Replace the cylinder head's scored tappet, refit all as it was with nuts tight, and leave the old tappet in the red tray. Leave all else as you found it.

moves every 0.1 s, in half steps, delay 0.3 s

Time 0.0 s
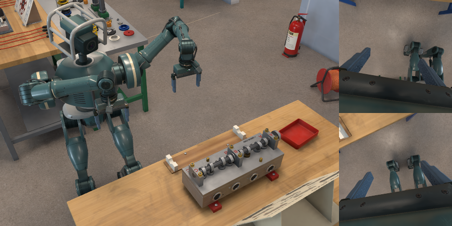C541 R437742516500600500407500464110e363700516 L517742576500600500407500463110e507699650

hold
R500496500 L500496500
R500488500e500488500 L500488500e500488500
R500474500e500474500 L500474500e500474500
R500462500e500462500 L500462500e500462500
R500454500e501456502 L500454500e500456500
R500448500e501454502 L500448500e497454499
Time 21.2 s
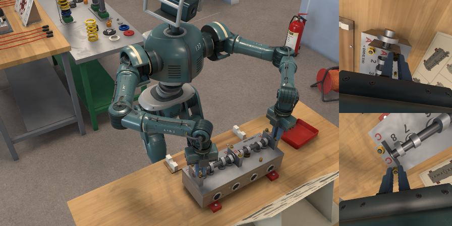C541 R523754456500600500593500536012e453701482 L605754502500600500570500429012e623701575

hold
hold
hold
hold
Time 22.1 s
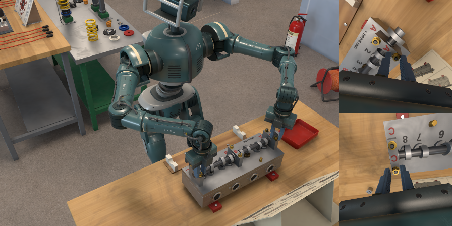C541 R523754456500600500591500541022e453701482 L605754502500600500574500433022e623701575

R500500500500608500500e499498498 L500500500500608500500
R500500500501610502500 L500500500500610500500
R500500500501610502500 L500500500500608500500
R500500500500608500500e502500499 L500500500500608500500e500498500
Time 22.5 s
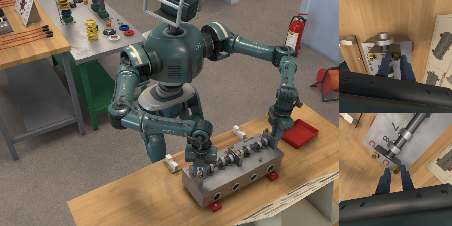C541 R523754456500600500593500464022e453701482 L605754502500600500504500400022e623701575

R500500500500606500500 L500500500500608500500
R500500500500608500500 L500500500500608500500
R500502500500608500500e500498500 L500500500500608500500e503498501
R500500500502608499500 L499500498500608500500
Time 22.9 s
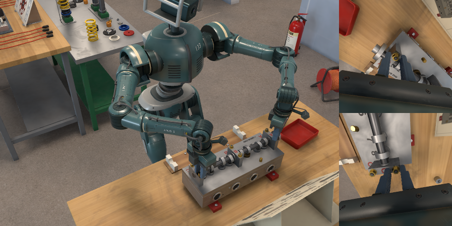C541 R523753455500600500538500408022e453701482 L605754502500600500430500428022e623701575

R500498500502608499500 L500500500500608500500
R500500500500606500500 L500500500500606500500e503498501
R500500500501608502500 L500500500500608500500
R500500500501608502500e500496500 L500498500498608501500
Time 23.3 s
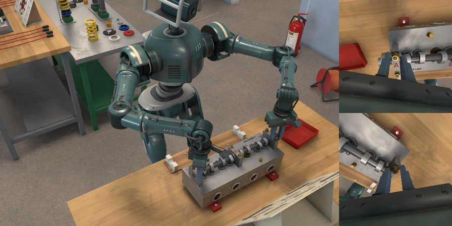C541 R523753456500600500460500408022e453701482 L605754502500600500400500501022e623701575

R500500500500608500500 L500500500498608501500
R500500500500608500500 L500500500500606500500e500496500
R500500500500608500500 L500500500500608500500
R500500500500606500500 L500500500500608500500
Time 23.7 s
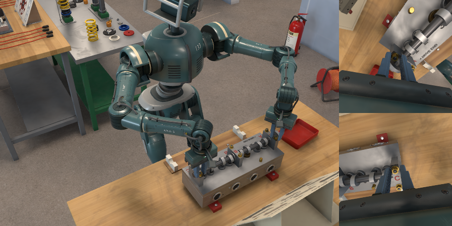C541 R523754455499600500406499465022e453701482 L605754502500600500431500572022e623701575

R500500500500608500500e499498498 L500502500500608500500
R500500500502608499500 L500500500500606500500e502496499
R500500500500608500500 L500500500498608501500
R500500500500606500500 L500498500498608501500
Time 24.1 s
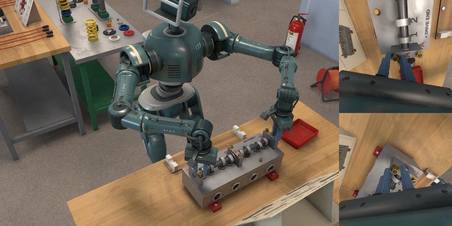C541 R523754456500600500410500544022e453701482 L605754502500600500505500600022e623701575

R500500500500600500500 L500500500500600500500
R500500500500564500500 L500500500499562498500e502496499
R500500500500522500500 L500500500500522500500
hold
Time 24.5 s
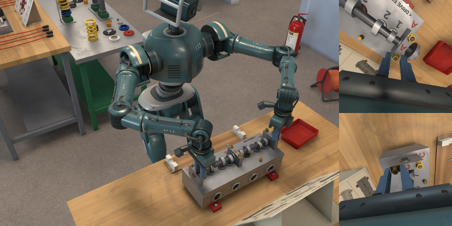C541 R523753456500600500469500595022e453702482 L605754502500600500575500566022e623701575

R500500500500500500478 L500500500500500500478
hold
hold
hold
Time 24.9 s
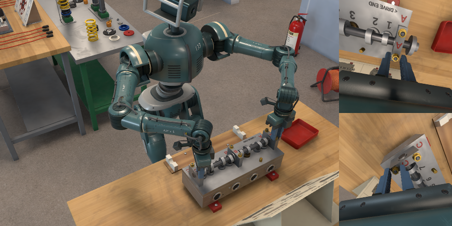C541 R523753455500600500488500599022e453702482 L605754502500600501586500551021e623701575

hold
hold
R500500500500454500500 L499500498500454500500
R500500500500406500500e502494499 L499500498500410500500
R500500500500388500500 L500500500500392500500
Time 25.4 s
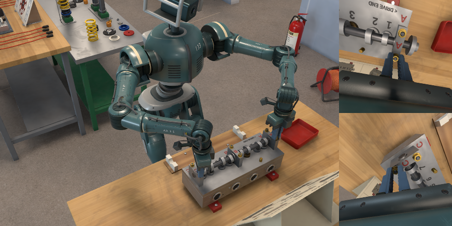C541 R523753455500600500488500599012e453702482 L605754502500600501586499551012e623701575

R501500502500390500500 L500500500500394500500
R499500503500390500500 L500500500500394500500e502498499
R499500503500388500500e497496499 L500500500500392500500
R499500503500388500500 L500500500500390500500
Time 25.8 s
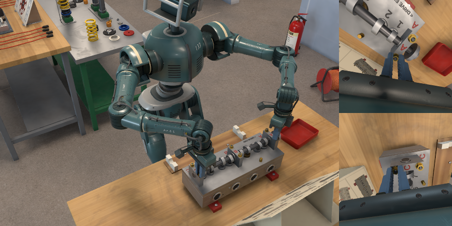C541 R523753455500600500430500571012e453701482 L605754502500600500540500592012e623701575

R499500503500388500500 L500500500500392500500
R499500503500388500500e499498498 L501500502500392500500e500498500
R499500503500390500500 L501500502502394499500
R499500503500388500500 L501500502502392499500
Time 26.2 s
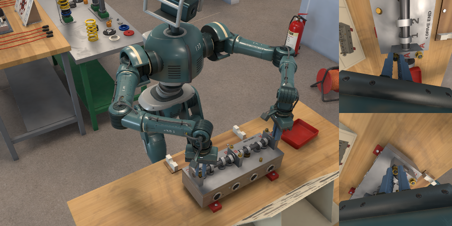C541 R523753455500600500400500496012e453701482 L605754502500600500461500592012e623701575

R496500501500388500500e498498501 L501500502500392500500e503500501
R496500501500388500500 L499500503500392500500
R496500501500388500500 L499500503501392502500
R496500501500388500500 L499500503503392501500e500498500
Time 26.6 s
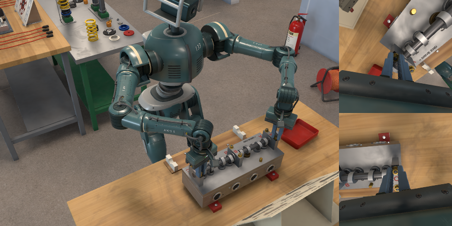C541 R523753455500600500435500424012e453701482 L605753501500600500407500537012e623701575

R496500501500388500500 L499500503503392501500
R496500501500390500500e499496498 L499500503500392500500
R496500501500390500500 L499500503500392500500
R497500499500390500500e497500499 L497500503501392502500e500498500
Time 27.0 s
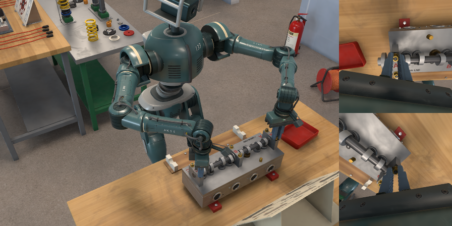C541 R524753455500600500514500401012e453701482 L605753501500600500409500458012e623701575

R497500499500390500500 L496500501501394502500
R497500499500388500500e497498499 L496500501501392502500
R497500499499388498500 L496500501501392502500
R497500499499388498500 L496500501501392502500
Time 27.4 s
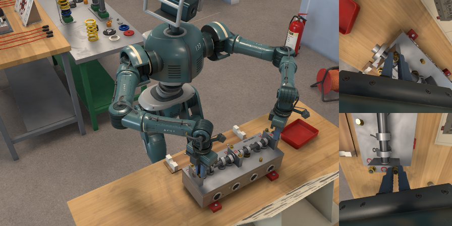C541 R523753456500600500582500443012e453701482 L605753502501600500468500405012e623701575

R497500499499388498500e499498498 L496500501501392502500e499498498
R497500499498390501500 L498500501501394502500
R499500498497398499510 L497500499501400502510
R500500500500436500500 L497500499501438502500
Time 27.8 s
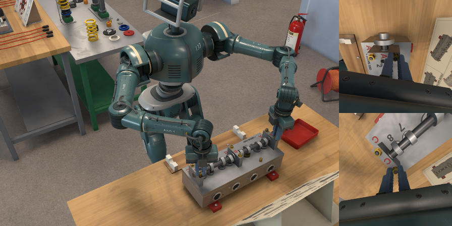C541 R523753456500600500597500522012e453701482 L605753502501600500546499411012e623701575

R500500500500476500500 L497500499500478500500
hold
hold
hold
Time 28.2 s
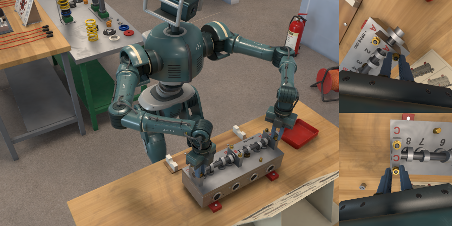C541 R523753456500600500568500573022e453701482 L605753502500600500587500451022e623702575

R500500500500544500500e499494498 L500500500500544500500
R500500500500590500500 L500500500500590500500
R500500500500606500500e499500498 L500500500500606500500e500494500
R500500500500606500500 L500500500500606500500
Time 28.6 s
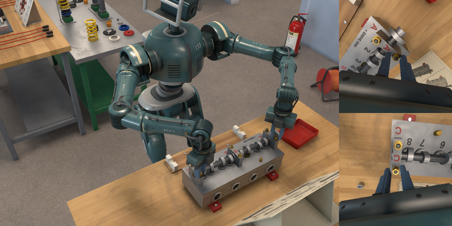C541 R523753456500600500576500564022e453701482 L605753502500600500580500441022e623702575

R500500500500608500500 L500500500500608500500
R500500500500608500500e500496500 L500500500500608500500e500506500
R500500500503608501500 L500500500500608500500e500498500
R500498500502608499500 L500500500500608500500
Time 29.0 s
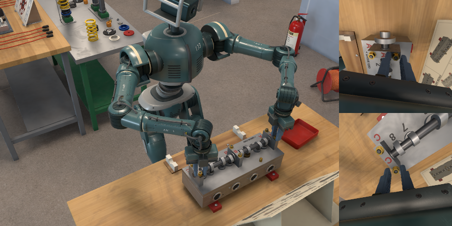C541 R523753456500600500600500490022e453701482 L605753502500600500513500401022e623701575

R501500502500608500500 L500500500500608500500
R500502500501608502500 L500502500500608500500e501498497
R500500500501608502500 L500500500500608500500
R500500500500608500500e499498498 L500498500500608500500
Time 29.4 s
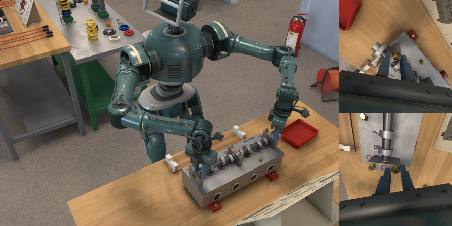C541 R523753456500600500562500421022e453701482 L605753502500600500438500421022e623701575

R500500500500606500500 L500498500500606500500
R500500500500608500500 L500500500500608500500
R500500500500608500500 L502502499500608500500e502498499
R500500500500608500500e499498498 L500500500500608500500
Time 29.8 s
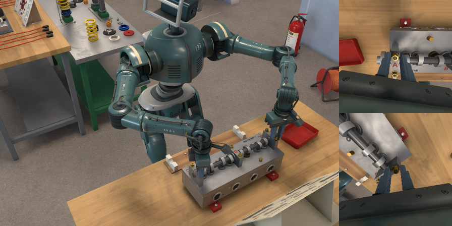C541 R523753456500600500486500401022e453701482 L605753502500600500400500490022e623701575

R500500500502608499500 L500500500498608501500
R500500500502610499500 L500500500498610501500
R500500500501608502500e502498499 L500500500500608500500e502496499
R500500500501608502500 L500500500500608500500
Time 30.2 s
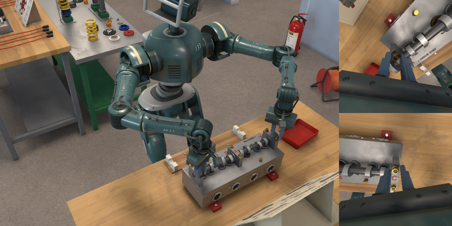C541 R523753456500600500419500441022e453701482 L605753502500600500424500565022e623701575

R500500500500606500500 L500500500500606500500
R500500500500608500500e496500500 L500500500500608500500
R500500500500608500500 L500500500497608499500e503498501
R500500500500606500500 L500500500498606501500
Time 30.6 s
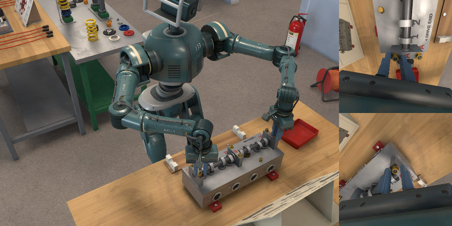C541 R523753456500600500402500518022e453701482 L605753502500600501495499600022e623701575

R500500500500608500500 L500500500500608500500
R500500500500600500500 L500500500500600500500e500496500
R500500500500564500500 L500500500500564500500
R500500500500522500500 L500500500500522500500
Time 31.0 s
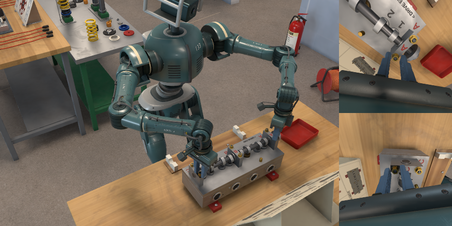C541 R523753456500600500444500583022e453701482 L605753502500600500568500573022e623701575

hold
R500500500500500500478 L500500500500500500478
hold
hold
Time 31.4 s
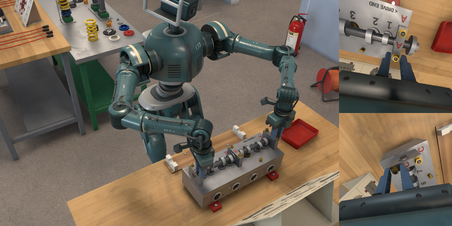C541 R523753455500600500470500596022e453701482 L605754502500600501586500551022e623701575

hold
hold
hold
R498500501500454500500 L500500500500454500500
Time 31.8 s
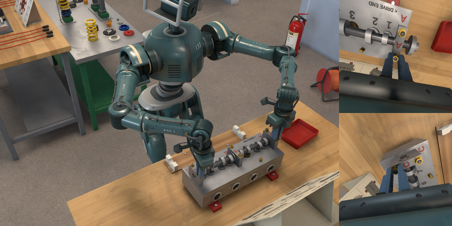C541 R523753455500600500470500596012e453701482 L605754502500600501586500551012e623701575

R498500501500406500500 L500498500500410500500
R498500501500390500500e499496498 L500498500500394500500e503498501
R498500501500388500500 L500498500500392500500
R498500501500388500500 L500498500500392500500
R498500501500388500500e500496500 L500498500500392500500e502502499
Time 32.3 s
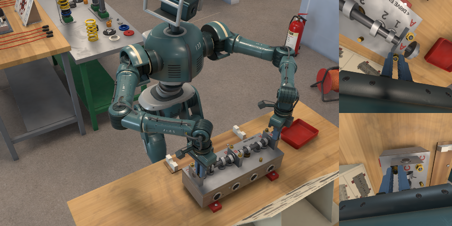C541 R523753455500600500425500567012e453701482 L605753502500600500549500587012e623701575

R498500501500388500500 L500498500502392499500
R498500501500386500500 L500498500502390499500e502496499
R498500501500390500500 L501498502500392500500
R498500501500390500500 L501498502500394500500
